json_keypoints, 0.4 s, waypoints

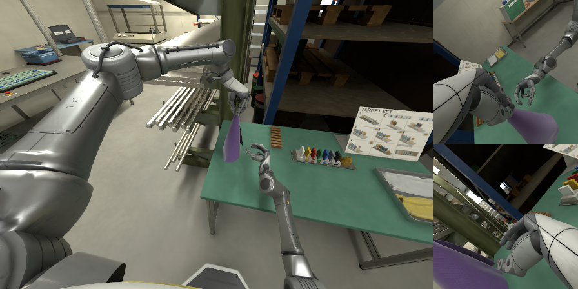R 701 -71 173, 66 75 -8, 75 -66 0, 27, tips 15 29 134, 26 72 135, 7 72 135, -11 43 71. L 718 23 373, 0 0 -100, 12 99 0, 0, tips 17 -41 134, 24 -50 134, 8 -50 135, -11 -47 60. Base. Head 10 44. Camera 137 14 728, 70 13 -70, 18 -98 0
{"right": {"points": [622.4, -161.4, 183.1, 683.4, -55.9, 173.1, 719.0, -87.0, 173.1], "thumb": [15.0, 28.8, 134.0], "index": [25.9, 72.1, 135.0], "middle": [7.0, 72.4, 135.5], "ring": [-10.8, 43.5, 71.3]}, "left": {"points": [717.1, 23.1, 493.2, 718.9, 33.4, 373.2, 716.5, 13.6, 373.2], "thumb": [17.0, -41.2, 133.9], "index": [24.5, -49.6, 134.1], "middle": [8.1, -50.4, 134.6], "ring": [-10.8, -46.9, 60.3]}, "base": [0.0, 0.0, 0.000], "head": [0.176, 0.768]}

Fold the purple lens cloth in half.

{"right": {"points": [633.8, -148.8, 183.1, 694.8, -43.2, 173.1, 730.4, -74.4, 173.1], "thumb": [15.4, 28.7, 133.8], "index": [25.1, 71.6, 135.0], "middle": [7.0, 72.6, 134.8], "ring": [-10.8, 43.5, 71.4]}, "left": {"points": [717.3, 23.4, 493.2, 719.0, 33.7, 373.2, 716.7, 13.8, 373.1], "thumb": [18.7, -60.5, 126.6], "index": [22.0, -41.5, 130.4], "middle": [5.8, -42.0, 129.8], "ring": [-10.7, -46.3, 60.4]}, "head": [0.176, 0.771]}
